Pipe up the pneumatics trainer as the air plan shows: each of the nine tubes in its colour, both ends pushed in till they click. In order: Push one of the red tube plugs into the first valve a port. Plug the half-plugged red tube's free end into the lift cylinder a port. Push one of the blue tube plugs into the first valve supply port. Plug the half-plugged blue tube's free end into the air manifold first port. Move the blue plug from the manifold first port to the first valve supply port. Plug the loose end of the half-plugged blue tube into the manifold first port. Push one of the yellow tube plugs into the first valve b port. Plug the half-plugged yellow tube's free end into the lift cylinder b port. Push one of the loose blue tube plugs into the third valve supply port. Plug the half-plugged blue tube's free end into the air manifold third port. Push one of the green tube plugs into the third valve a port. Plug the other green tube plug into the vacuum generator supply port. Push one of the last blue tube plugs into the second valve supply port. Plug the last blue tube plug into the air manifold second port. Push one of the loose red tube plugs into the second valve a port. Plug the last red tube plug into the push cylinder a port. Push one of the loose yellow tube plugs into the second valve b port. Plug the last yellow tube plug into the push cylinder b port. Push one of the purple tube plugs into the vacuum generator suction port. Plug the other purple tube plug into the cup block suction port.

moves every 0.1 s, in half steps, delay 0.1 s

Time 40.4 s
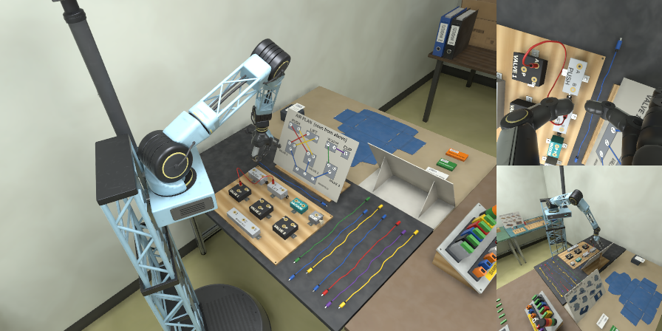C541 R480808623490600500561506579017t500478657i530625657m500519660r470624657e500644557

R450526610518516503500e464544550
R453546605518514503500e463558552
R459568596517514505500e463576552
R470584580515514505500e469588543
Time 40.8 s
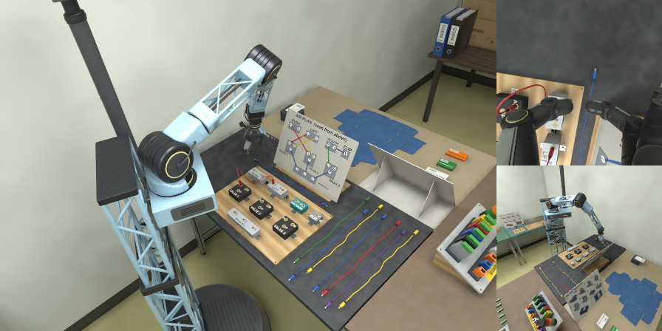C541 R470813646489599512569499572017t500478657i530625657m500519660r470624657e493654568

R493596558512510502500e482602529
R514594535510508502500e496596511
R531578510508506502500
R534558494506504499500
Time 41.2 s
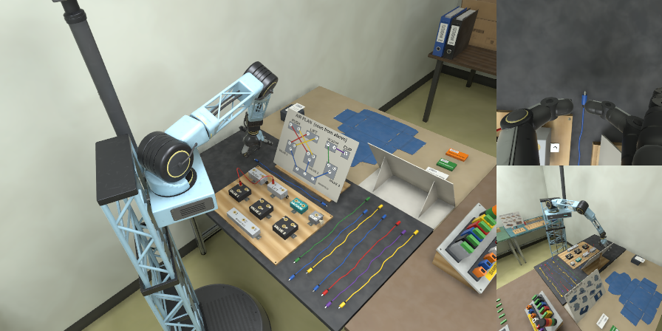C541 R468831659487597520575497566017t500478657i530625657m500519660r470624657e490674574

R529536489
R518520493
R509508496
hold
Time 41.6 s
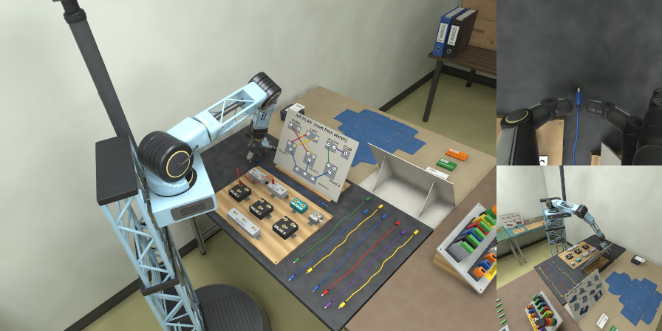C541 R473840658487597523576495565017t500478657i530625657m500519660r470624657e492682571

hold
hold
R500500500
R500502502
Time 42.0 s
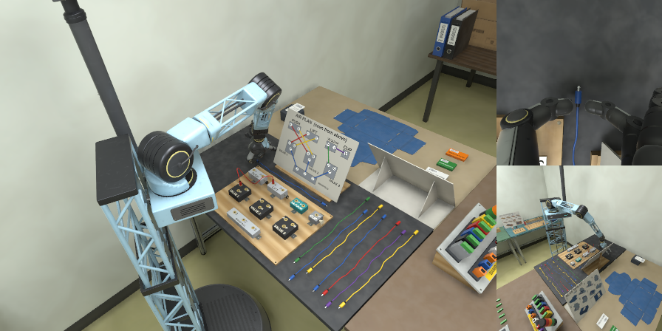C541 R473840658487597523576495565017t500478657i530625657m500519660r470624657e492682571

R498506502
R496510501
R496510501
R497510504
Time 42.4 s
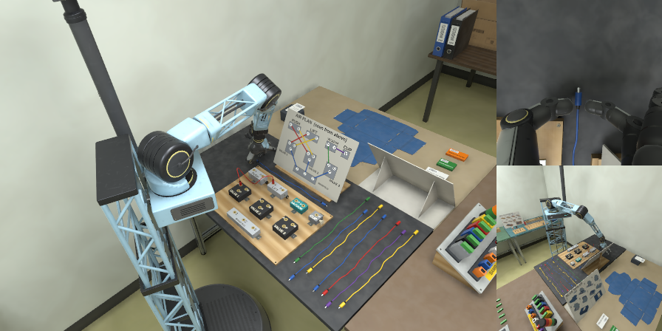C541 R473842658487597523576495565017t500478657i530625657m500519660r470624657e492684572

R500510502
R500510502
R500510500
R498510500
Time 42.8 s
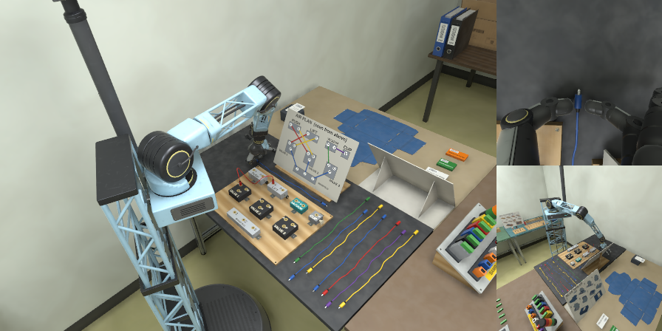C541 R473844659487597523576495565017t500478657i530625657m500519660r470624657e491686572

R498510500
R500508500
R500510500
hold
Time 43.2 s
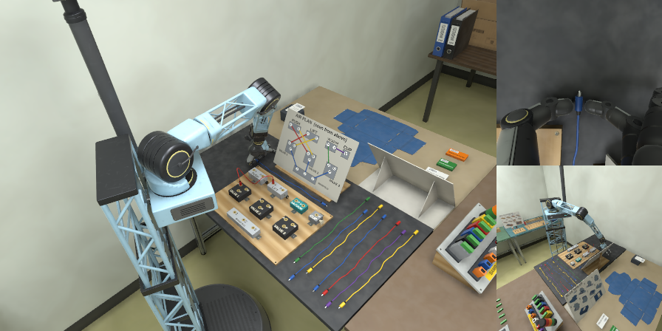C541 R472846659487597523576495565017t500479657i530625657m500519660r470624657e491689572

R500500500
Rt500500502
hold
hold
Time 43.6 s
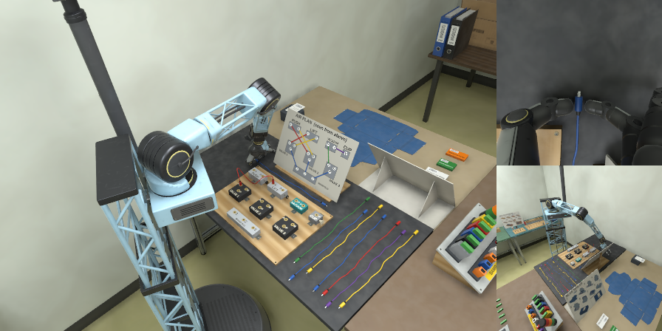C541 R472845659487597523576495565016t500479657i530625657m500519660r470624657e491688572

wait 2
Rt500501501m500498500
Rt500504501m500495500
Rt500504500m500495500
Rt500504500m500495500
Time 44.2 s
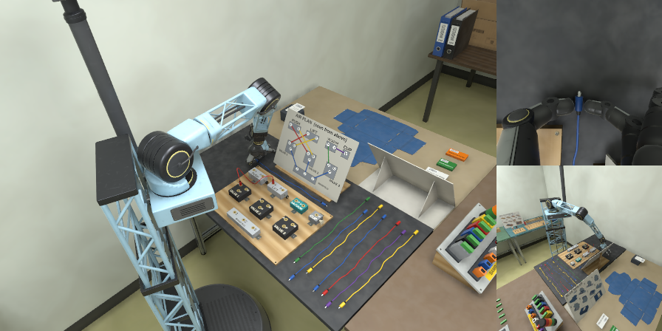C541 R472845659487597523576495565013t500480658i530625657m500517660r470624657e491688572

Rt500504500m500495500
Rt500500499m500497498
Rt500501498i500497502m500494496r500496504
Ri500496503m500495497r500494505
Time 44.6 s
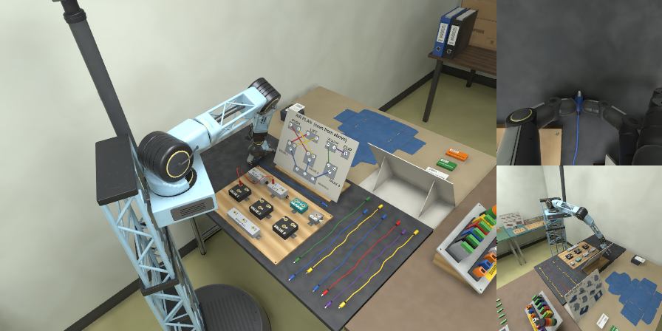C541 R472845659487597523576495565007t500483658i530625657m500514660r470624657e491688572

R500498498t500503499i500496503m500495498
R500490498i500495504
R500482502r500496503
R491484513
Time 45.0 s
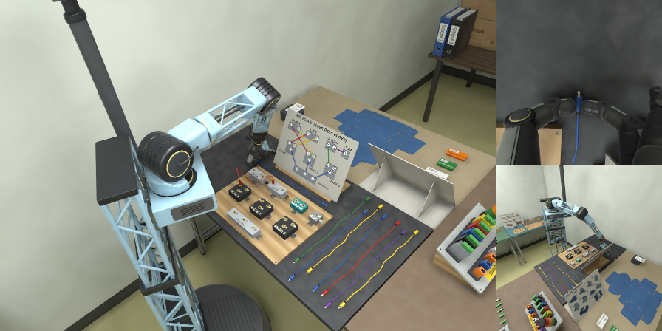C541 R472845659487597523576494565006t500483657i530619662m500513660r470619662e491687572

R479492524
R479506522
R492516511
R500514500
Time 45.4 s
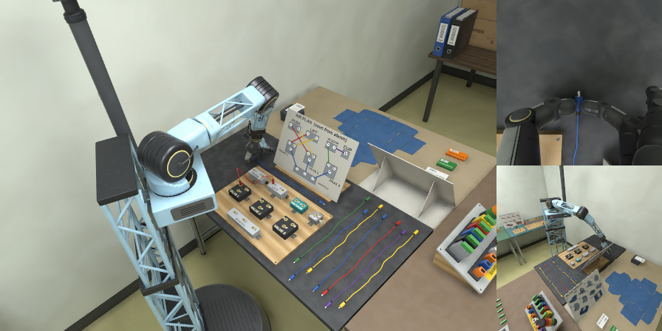C541 R469843663487597523576495565006t500483657i530617663m500513660r470617663e489688574

hold
hold
R500502500t500501500m500497499
Rt500501500m500499500r500501500
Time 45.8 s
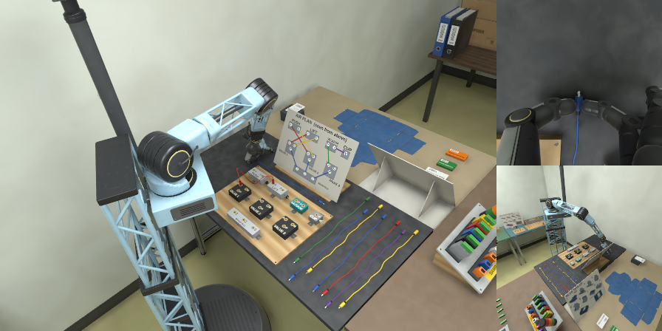C541 R469845663488597523576494565006t500483657i530617663m500513660r470617663e489689574

Rt500499500m500501500
hold
Rt500498499m500501499r500499501
Rt500498500m500501500r500497502
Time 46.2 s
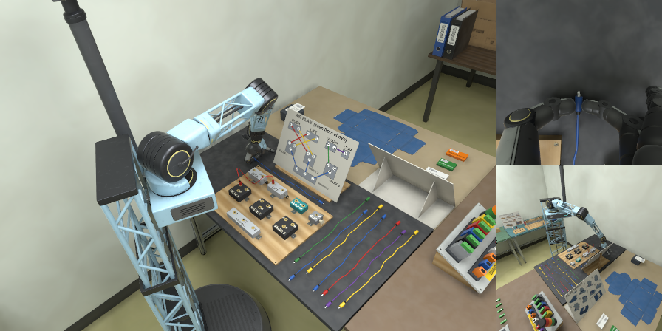C541 R469845663488597523576494565008t500482658i530617663m500514661r470619662e488689574

Rt500495500m500505500
Ri500504497m500506500r500499500
Ri500506496r500503497
Rt500499500i500506495r500506494
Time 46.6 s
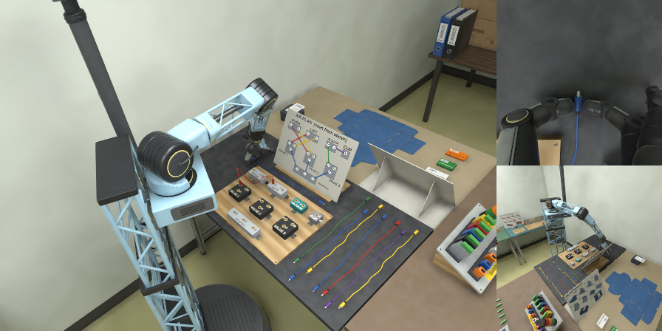C541 R470845663488597523576494565018t500478657i530619662m500519660r470618662e489690574

Ri500503497r500506495
Ri500503497
R500498500
R500496500
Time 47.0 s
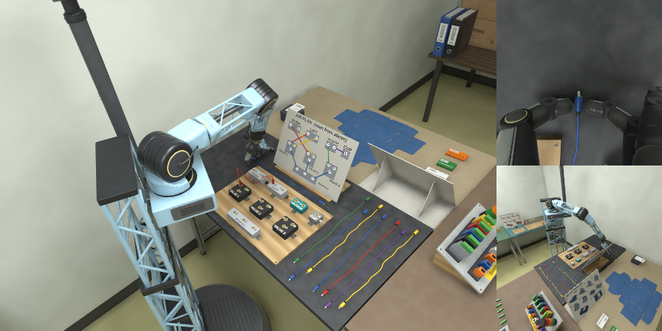C541 R469845663487597523576495565020t500477657i530621660m500520660r470625656e489690574

R500492500i500505496
R500486498
R501482496i500502498
R501478496
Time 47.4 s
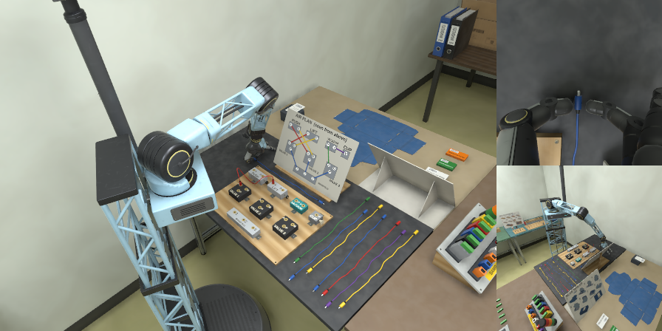C541 R469843663487596523576494565020t500477657i530625657m500520660r470625657e489688574

R500480498
R502488500e500490502
Re498496502
hold
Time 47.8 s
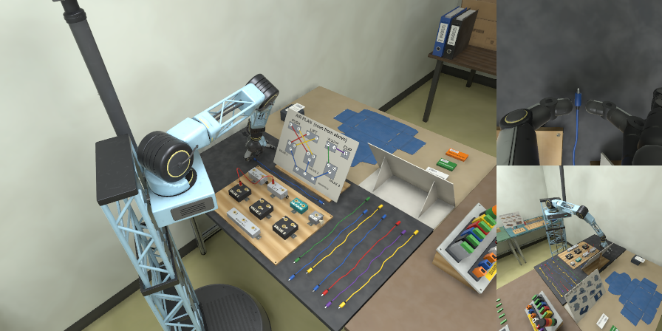C541 R470840662487596523576494565020t500477657i530625657m500520660r470625657e490685574

hold
R502494500502502500500m500499499
R504488503502506498500t500502499i500497503m500496498r500497503
R509484506503510494500t500501500i500499500m500499500r500500501
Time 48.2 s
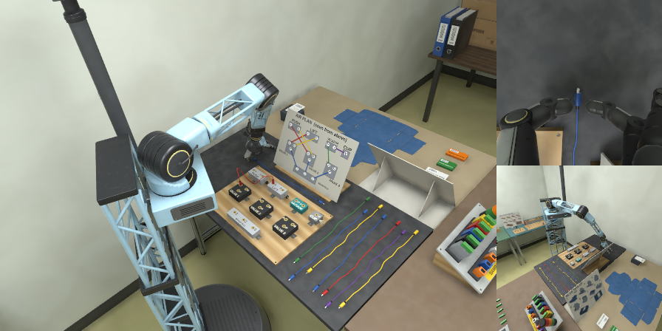C541 R470840663488596524577494564019t500477657i530625657m500520660r470625657e490684574

R510482510508514491500t500501500m500499500r500499501
R516480511521514496500t500503500i500498502m500496499r500497502
R517482505532508502500t500501501i500503497m500501501r500501499
R519490496545496511500i500505496r500505496
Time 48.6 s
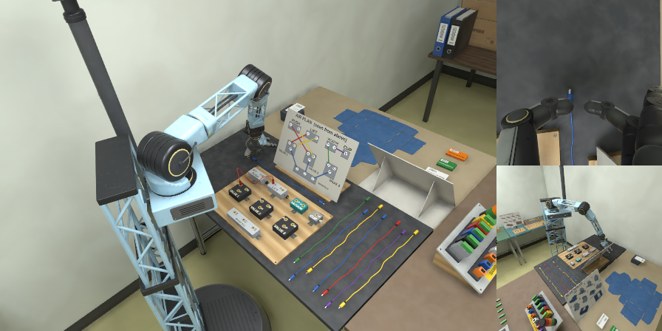C541 R473836665493594534582486556014t500479657i530620661m500517659r470620661e484676578

R512498490551486518500i500505496m500502501r500503497
R505508483545482521500r500503497
R500510482533482519500e597574411
R495510483521484516500e566562431
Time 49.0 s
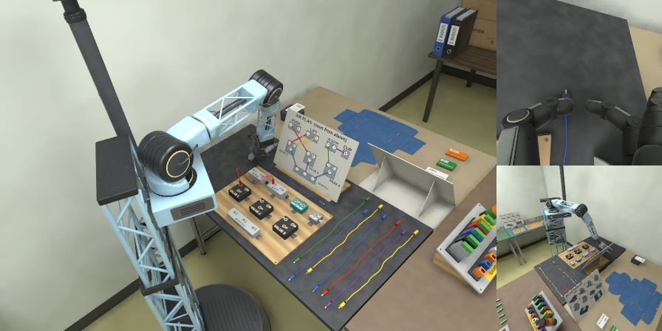C541 R474836664479578559579477557016t500479658i530623658m500519660r470624658e494679570

R489514482511488514500i500502498e542548451
R493514482504490511500e519530477
R495514483498492508500e500514498
R494510489497494506500e493502507
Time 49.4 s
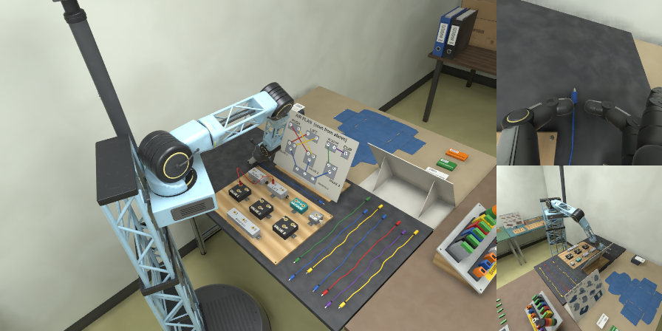C541 R473839660467572561575480563016t500479658i530623659m500519660r470625657e503689561

R493510493497496504500i500503497e495508505
R499508496
hold
hold
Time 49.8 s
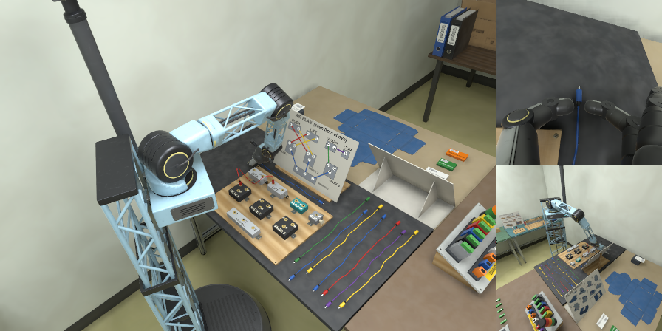C541 R472840659465572560574482565016t500479658i530623659m500519660r470625657e502690561

R500498500
hold
hold
R500500500
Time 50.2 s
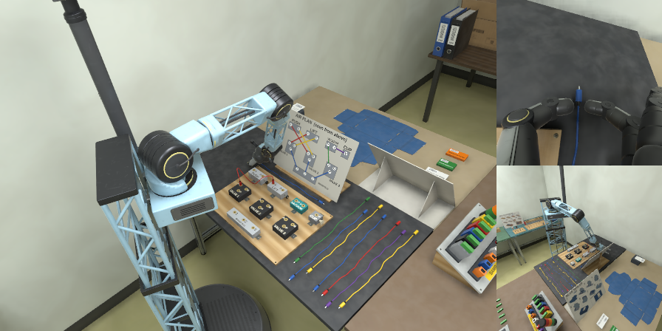C541 R472840659465572560574482565016t500479658i530622659m500519660r470625657e502690561

R497502504
R497504507
R497504507
R497504507
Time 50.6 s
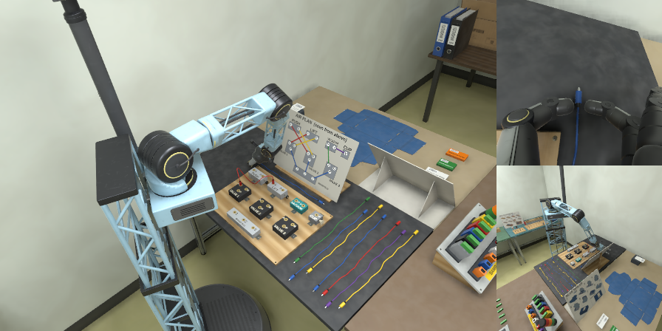C541 R471841660465572560574482565016t500479658i530622659m500519660r470625657e501691562

R495504507
R495506507
R497508507
R497510506
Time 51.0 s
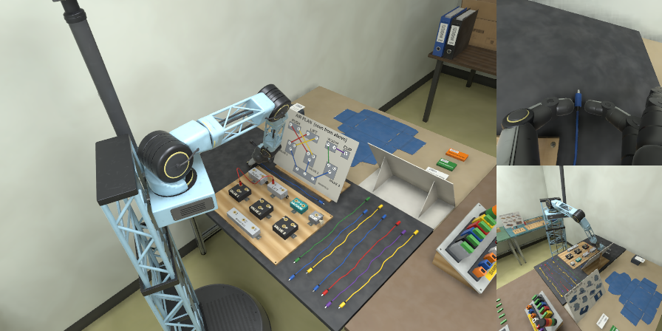C541 R471842661465572560574482565016t500479658i530622659m500519660r470625657e500692563

R498510502
R498510500
R500510500
R500510500
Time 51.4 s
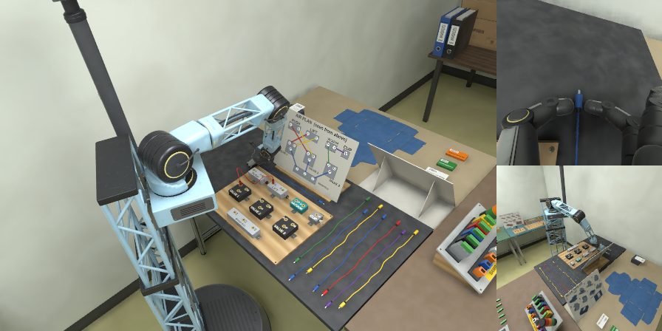C541 R470844662465572560574482565016t500479658i530622659m500519660r470625657e499694564

R500500500t500499500
R502498500
hold
hold
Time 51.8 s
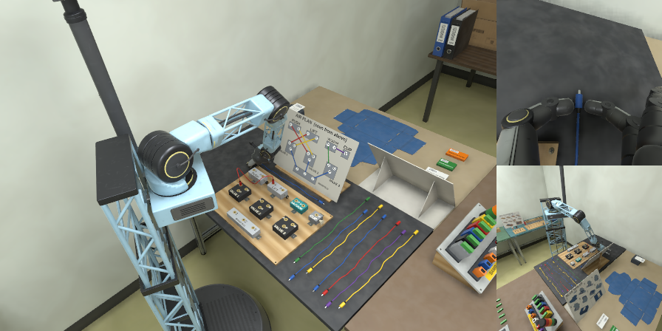C541 R470844662465572560574482565016t500479657i530622659m500519660r470625657e499694564

hold
R500500500
Rt500501500i500502498m500499500
Rt500505500m500495500
hold
Rm500495500
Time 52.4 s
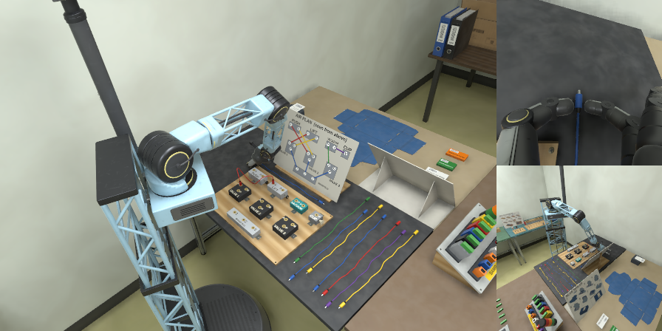C541 R470844662465572560574482565014t500480658i530622660m500517660r470625657e499694564

Rt500504500m500495500
Rm500495500
Rt500499500m500498500
Rt500503498i500502498m500493496r500498502
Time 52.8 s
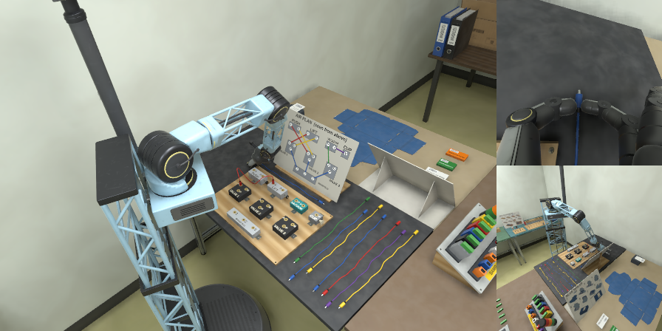C541 R470844662465572560574482565005t500484658i530621660m500513661r470625657e499694564

Rt500508495i500498501m500486491r500493506
Rt500512492i500495504m500480486
Ri500493505r500492506
R493494503t500513492i500495504m500479486r500492506
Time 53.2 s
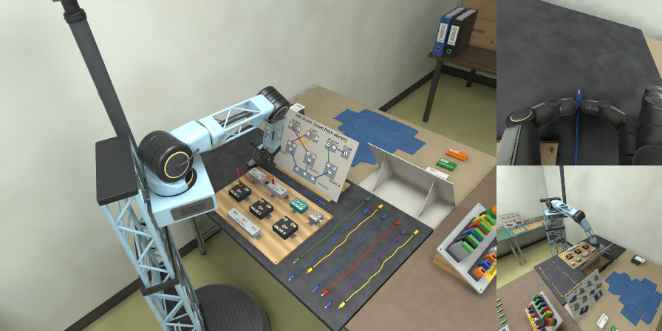C541 R470844662465572560574482565005t500484658i530616664m500512661r470620661e499694564

R486488508i500497502r500492506
R471476515500502502500i500499500r500492505
R460464517499502506500r500492505
R466438508497506514500i500496502r500492505
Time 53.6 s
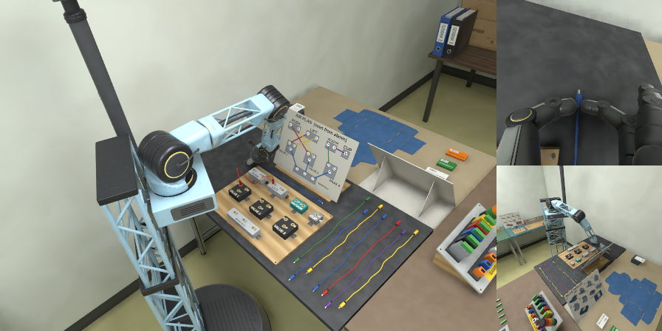C541 R467842664465572560574483564005t500484658i530609670m500512661r470610668e499693564

R487412491498510522500i500493504r500492505
R514394470497512526500i500492504r500492504e526410481
R533388455499510528500e525400474
R545388448499508528500i500495502
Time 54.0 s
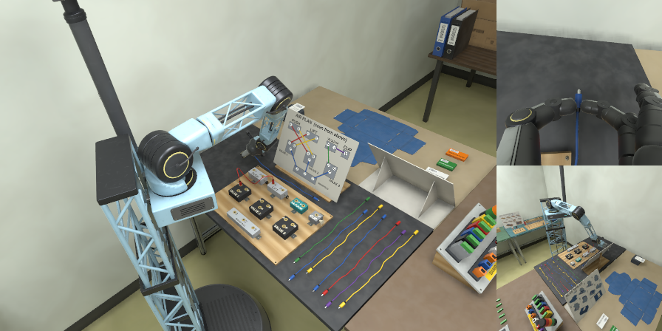C541 R465822661459567562581496559005t500484658i530601674m500512661r470599675e505674559

R550392442497508528500i500495502r500497501
R557394438497508528500
R562402431497508528500
R565408427497506528500
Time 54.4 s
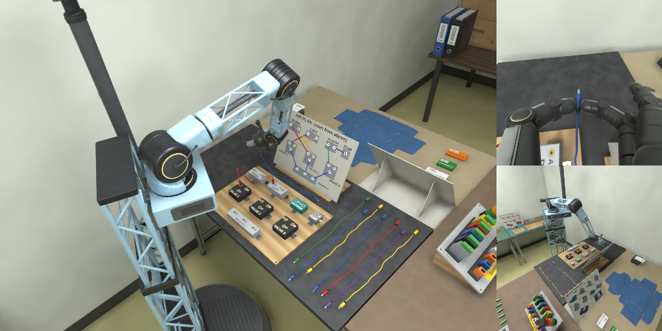C541 R474803651453561564584510553005t500484658i530596675m500512661r470595676e509659552

R567412425497506528500e519432447
R570416424497506526500e517438446
R573418420497506526500e517444442
R575420419497506526500e518452440
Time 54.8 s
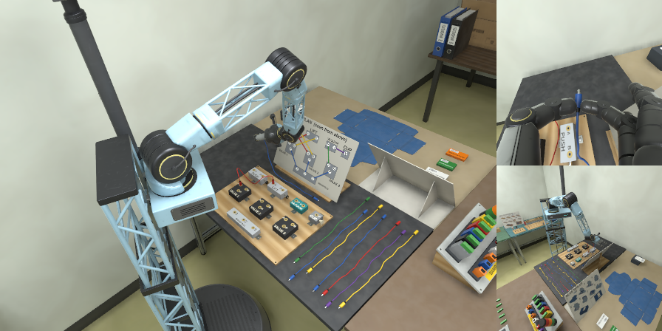C541 R487784636446553566584526548005t500484658i530595676m500512661r470595676e514645540

R573422418497506526500e515456442
R573424418497504526500e515462442
R573420420497504526500e513464443
R570414424497504528500e508464447
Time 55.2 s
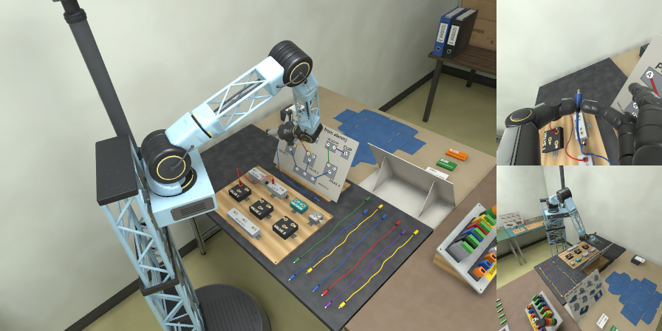C541 R502768620441545567580541543005t500484658i530595676m500512661r470595676e517634527

R565406429497504528500
R557398438495502527500
R547390446495502527500
R534382460495502527500
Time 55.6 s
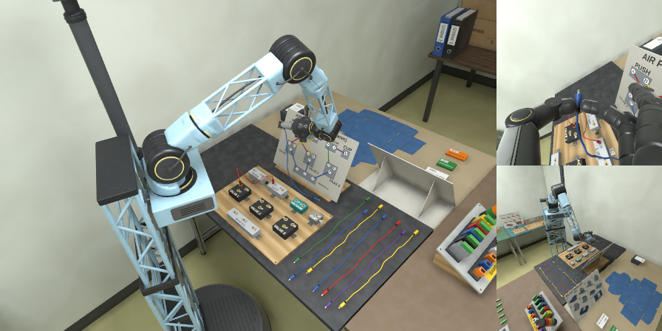C541 R515749605436536568573557538005t500484658i530595676m500512661r470595676e517625516

R524376470495502527500e477444473
R509370487493500527500
R496370501493500525500
R480372519493500525500
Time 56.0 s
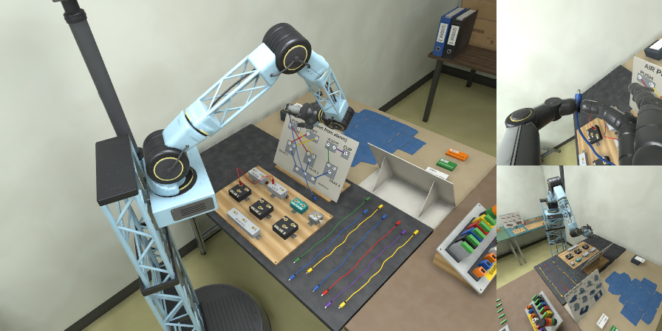C541 R520723599432527568562571533005t500484658i530595676m500512661r470595676e512612510

R468378528493498525500
R450388545491498525500e452448515
R437402561489498524500
R423420573487498524500
